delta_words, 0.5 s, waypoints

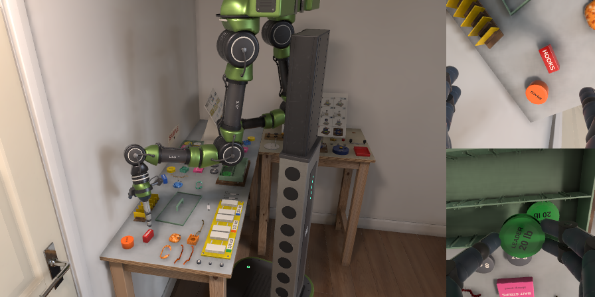R 16 815 1584, 0 100 1, -18 1 -98, 41, tips 0 -29 145, 12 29 147, -12 29 147. L -321 750 1069, -20 94 28, 55 34 -77, 126, tips 0 75 145, 12 -74 147, -12 -74 147. Base. Camera 893, 0 42 91, 100 1 0

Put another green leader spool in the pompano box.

R left 4 down 12 near 32 tipnear 1 close 15t500511498i500490498m500492498 L right 0 B500500500
